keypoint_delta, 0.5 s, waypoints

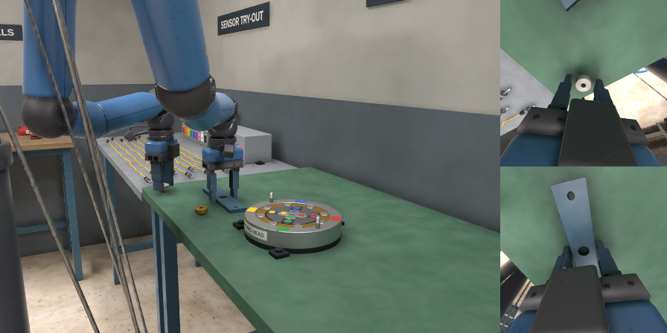R -69 312 1021, 0 100 0, 91 0 41, 48. L -238 303 1097, 0 100 0, -31 0 -95, 44. Base. Camera 1188, 0 23 97, 100 0 0

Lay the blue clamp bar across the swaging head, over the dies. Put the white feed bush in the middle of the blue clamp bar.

R500502500512499506487499495 L500500500514500541487499459 B500500500
